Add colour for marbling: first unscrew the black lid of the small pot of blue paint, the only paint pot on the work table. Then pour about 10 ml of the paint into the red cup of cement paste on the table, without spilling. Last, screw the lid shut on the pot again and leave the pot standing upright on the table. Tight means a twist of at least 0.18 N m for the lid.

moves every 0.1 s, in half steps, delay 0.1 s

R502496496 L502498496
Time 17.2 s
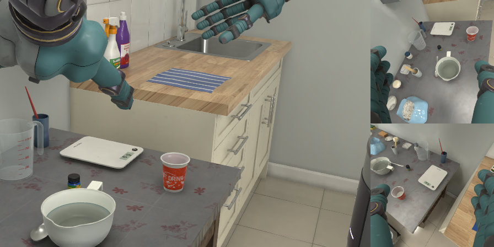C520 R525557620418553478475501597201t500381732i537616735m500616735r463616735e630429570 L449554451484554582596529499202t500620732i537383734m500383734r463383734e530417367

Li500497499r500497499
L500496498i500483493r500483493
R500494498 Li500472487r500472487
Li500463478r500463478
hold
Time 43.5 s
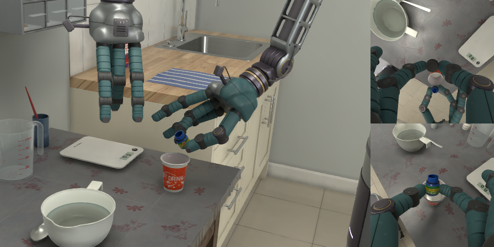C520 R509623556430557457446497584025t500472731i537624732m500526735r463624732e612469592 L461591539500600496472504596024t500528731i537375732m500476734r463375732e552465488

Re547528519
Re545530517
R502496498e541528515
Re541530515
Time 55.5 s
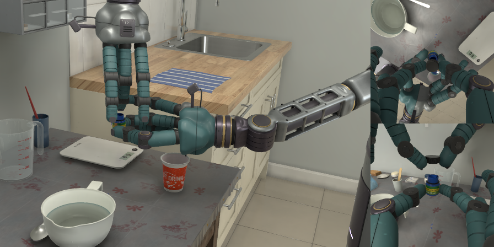C520 R467610540400505502501498600025t500472731i537624732m500526735r463624732e650572584 L464591540500600496472504596024t500528731i537375732m500476734r463375732e554464489

R554490526508476473500e545386543
R560490528508476471500e541378539
R560488526510474473500e529368536
R560488526510474473500e514360531
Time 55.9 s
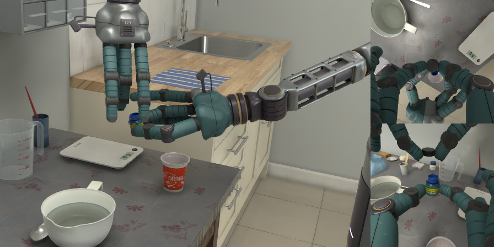C520 R481610546405526485483494598025t500472731i537624732m500526735r463624732e661540596 L464591540500600496472504596024t500528731i537375732m500476734r463375732e554464489

R558490526510474471500e502360524
R556494524508476471500
R556498524508476473500
R554514524510476473500
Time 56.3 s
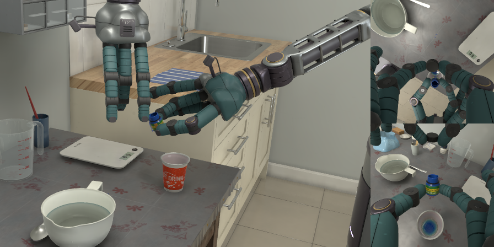C520 R494610551416546471464493593025t500472731i537624732m500526735r463624732e660511599 L464591540500600496472504596024t500528731i537375732m500476734r463375732e554464489

R552528524508478473500e464420503
R543536519508480477500
R535538517507484480500
R523530510505490486500
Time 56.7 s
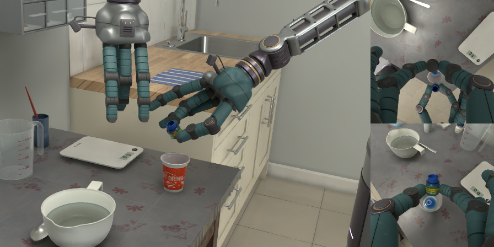C520 R504617556429560463450495587025t500472731i537624732m500526735r463624732e656500600 L464591540499600496472504596024t500528731i537375732m500476734r463375732e554464489

R516520505503494490500
R508508501
hold
hold
